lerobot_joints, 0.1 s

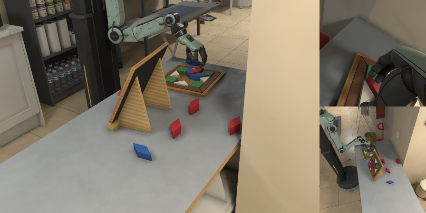R joints -12 -7 120 -7 -76 21, 519 91 71, 2 10 -99, 99 -13 0, 56, tips 19 19 149, 31 93 150, 8 94 150, -14 48 79. Torso joints 712. Base. Camera 1323 -1398 755, -51 71 -49, 83 56 -5
{"j1.pos": -11.8, "j2.pos": -6.8, "j3.pos": 119.9, "j4.pos": -7.2, "j5.pos": -76.3, "j6.pos": 20.6, "grip.pos": 48, "thumb_x.pos": 19.3, "thumb_y.pos": 18.7, "thumb_z.pos": 149.0, "index_x.pos": 30.9, "index_y.pos": 93.3, "index_z.pos": 150.2, "middle_x.pos": 7.8, "middle_y.pos": 94.0, "middle_z.pos": 150.0, "ring_x.pos": -13.5, "ring_y.pos": 48.1, "ring_z.pos": 79.5, "t1.pos": 712.2, "forward.pos": 0.0, "left.pos": 0.0, "turn_left.pos": 0.0}

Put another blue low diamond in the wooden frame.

{"j1.pos": -12.4, "j2.pos": -6.4, "j3.pos": 119.5, "j4.pos": 2.5, "j5.pos": -75.9, "j6.pos": 4.1, "grip.pos": 49, "thumb_x.pos": 19.3, "thumb_y.pos": 18.8, "thumb_z.pos": 148.9, "index_x.pos": 30.9, "index_y.pos": 93.9, "index_z.pos": 150.2, "middle_x.pos": 7.8, "middle_y.pos": 93.7, "middle_z.pos": 150.0, "ring_x.pos": -13.6, "ring_y.pos": 48.0, "ring_z.pos": 79.2, "t1.pos": 712.2, "forward.pos": 0.0, "left.pos": 0.0, "turn_left.pos": 0.0}
